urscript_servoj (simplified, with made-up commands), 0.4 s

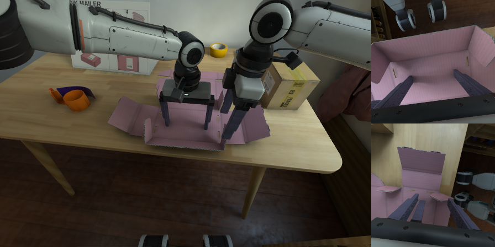R joints 94 36 -85 103 98 -92 -16, 438 -118 86, -1 9 -100, -99 11 2, 91. L joints 107 4 -118 76 114 -70 57, 490 -3 15, 1 0 -100, 12 99 0, 126. Torso joints 210. Base. Head 0 50. Camera 143 1 426, 65 0 -76, 0 -100 0
right: servoj([1.6476, 0.6360, -1.4867, 1.8014, 1.7087, -1.6039, -0.2820])
right: rq_move(74)
left: servoj([1.8689, 0.0668, -2.0531, 1.3319, 1.9914, -1.2184, 1.0004])
left: rq_move(4)
set_torso([0.210])
set_base([0.000, 0.000, 0.0000])
set_head([0.0012, 0.8725])

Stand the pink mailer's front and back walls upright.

right: servoj([1.6218, 0.5926, -1.5000, 1.6520, 1.6542, -1.5866, -0.3893])
right: rq_move(76)
left: servoj([1.8442, 0.0516, -2.0711, 1.3195, 1.9818, -1.2086, 1.0022])
left: rq_move(3)
set_torso([0.208])
set_base([0.000, 0.000, 0.0001])
